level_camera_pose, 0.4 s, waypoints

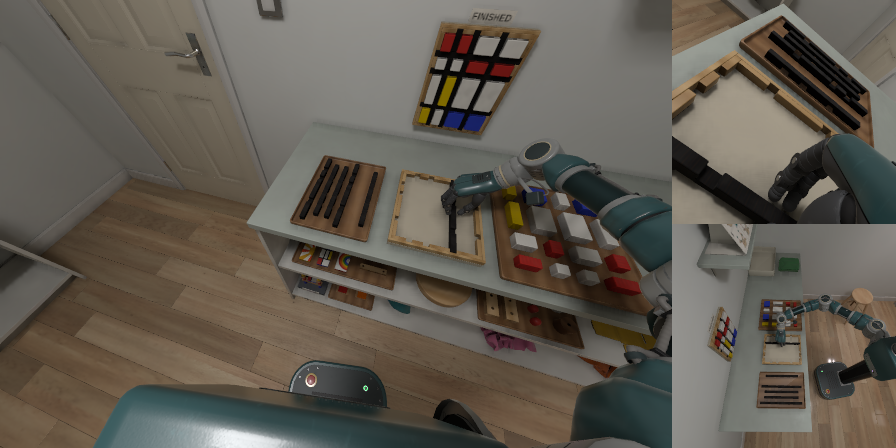R 350 516 416, -1 100 -1, -96 -1 28, 17, tips 15 31 124, 24 63 126, 6 63 125, -10 42 56, -22 42 51. Base. Camera 556, 0 81 58, 100 0 0
R587629354499600499404499528017t500500500i500500500m500500500r500500500l500500500 B500500500

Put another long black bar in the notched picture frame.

R583622356499600499404499528018r500499506l500498505
